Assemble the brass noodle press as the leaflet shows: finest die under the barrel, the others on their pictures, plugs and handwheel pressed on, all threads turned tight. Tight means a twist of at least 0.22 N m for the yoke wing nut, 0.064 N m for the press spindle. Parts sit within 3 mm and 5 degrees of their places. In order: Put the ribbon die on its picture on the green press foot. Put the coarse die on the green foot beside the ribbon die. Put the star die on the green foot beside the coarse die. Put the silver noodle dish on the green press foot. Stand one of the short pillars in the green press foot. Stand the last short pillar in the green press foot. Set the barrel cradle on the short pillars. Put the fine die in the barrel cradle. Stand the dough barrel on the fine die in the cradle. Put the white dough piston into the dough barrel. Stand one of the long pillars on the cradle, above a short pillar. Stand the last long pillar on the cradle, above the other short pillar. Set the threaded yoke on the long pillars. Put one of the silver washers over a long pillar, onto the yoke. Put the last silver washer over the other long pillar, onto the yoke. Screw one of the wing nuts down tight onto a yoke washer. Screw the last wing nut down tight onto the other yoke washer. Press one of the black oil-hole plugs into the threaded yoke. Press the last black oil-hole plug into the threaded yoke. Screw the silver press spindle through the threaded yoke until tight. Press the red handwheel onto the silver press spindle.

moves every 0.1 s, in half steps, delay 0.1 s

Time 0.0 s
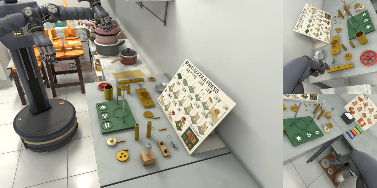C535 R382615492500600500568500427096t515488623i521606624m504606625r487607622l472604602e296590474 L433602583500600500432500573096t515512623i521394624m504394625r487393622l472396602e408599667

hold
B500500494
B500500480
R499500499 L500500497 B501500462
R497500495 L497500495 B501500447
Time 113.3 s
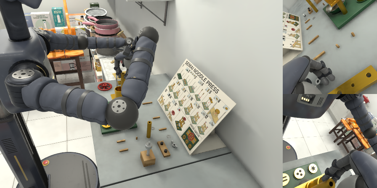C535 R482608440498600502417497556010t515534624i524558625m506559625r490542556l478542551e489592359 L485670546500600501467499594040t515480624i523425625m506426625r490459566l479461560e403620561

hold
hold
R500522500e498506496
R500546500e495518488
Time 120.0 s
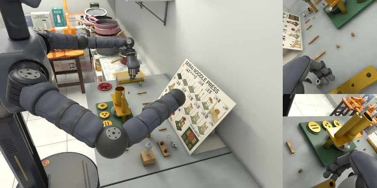C535 R514659421500600500425500567025t515526624i524567625m506566625r490540566l479539559e482611349 L485670546500600501467499594040t515480624i523425625m506426625r490459566l479461560e403620561

Rt500503500i500495500m500495500
Rt500503500i500495500m500495500
Rt500504500i500495500m500495500
Rt500499500i500495500m499500500
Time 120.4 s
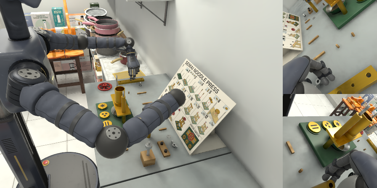C535 R514659421500600500425500567015t515530624i524560626m507560626r490540566l479539559e483611349 L485670546500600501467499594040t515480624i523425625m506426625r490459566l479461560e403620561

Ri500494500m500501499
Rt500502499i499499499m500498499
Rt501510498i499497498m500494498r500500499l500500499
Rt501515497i498496498m500493498r500500497l500500497
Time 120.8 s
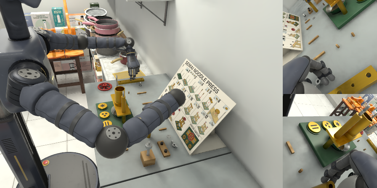C535 R514659421500600500425500567014t515528624i524555626m506560625r490540566l479539559e483611350 L485670546500600501467499594040t515480624i523425625m506426625r490459566l479461560e403620561

Rt501512497i499496499l501500497
R500488500t501512497i499495498m499493497r500500497
R500466500t501514496i499493497m499491496r500500497l501501498
R500436500t501515495l500500498
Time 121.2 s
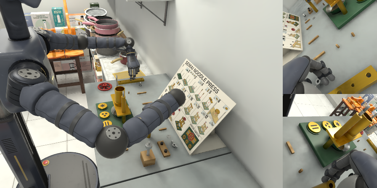C535 R514659421500600500425500567011t515531624i524556625m506559626r490540563l479539556e483611349 L485670546500600501467499594040t515480624i523425625m506426625r490459566l479461560e403620561

R499412501t501516495m500491496r500500497l500500498e507464498
R493394507t501518494i498492497m500490495l500500498e510454501
R487382518t502519494m499489495r500501497l500501498
R471390538l500501498
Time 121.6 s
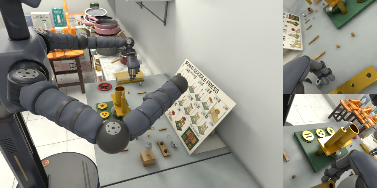C535 R514642421500600500425500567011t515531624i524555625m507559625r490540560l479539554e484604349 L485670546500600501467499594040t515480624i523425625m506426625r490459566l479461560e403620561

R448410566r500501498
R431432586l500501499
R426446595e521474551
R424452596t501519493r499501499l500501499
